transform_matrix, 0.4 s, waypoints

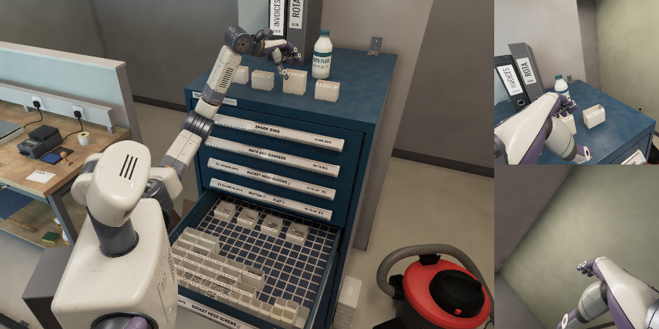R 244 -395 1001, 71 71 -6, 70 -67 25, 96, tips 15 -12 123, 21 106 124, 4 106 125, -13 107 122, -28 104 102. L 523 634 814, 58 -10 -81, -57 -76 -32, 77, tips 15 -1 125, 21 -93 126, 4 -93 125, -12 -93 122, -26 -91 108. Base. Camera 294 -518 1277, 5 80 -60, 100 -7 -2
right matrix: -0.132 0.696 0.705 0.244 0.220 -0.673 0.706 -0.395 0.966 0.249 -0.064 1.001; gripper: 0.096; thumb: 0.015 -0.012 0.123; index: 0.021 0.106 0.124; middle: 0.004 0.106 0.125; ring: -0.013 0.107 0.122; little: -0.028 0.104 0.102
left matrix: 0.580 -0.568 0.584 0.523 -0.642 -0.760 -0.102 0.634 0.502 -0.315 -0.805 0.814; gripper: 0.077; thumb: 0.015 -0.001 0.125; index: 0.021 -0.093 0.126; middle: 0.004 -0.093 0.125; ring: -0.012 -0.093 0.122; little: -0.026 -0.091 0.108
base: 0.000 0.000 0.000

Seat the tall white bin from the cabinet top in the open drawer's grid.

left matrix: 0.629 -0.539 0.560 0.562 -0.648 -0.762 -0.005 0.743 0.430 -0.359 -0.828 0.791; middle: 0.004 -0.092 0.125; ring: -0.013 -0.093 0.122; little: -0.027 -0.094 0.107
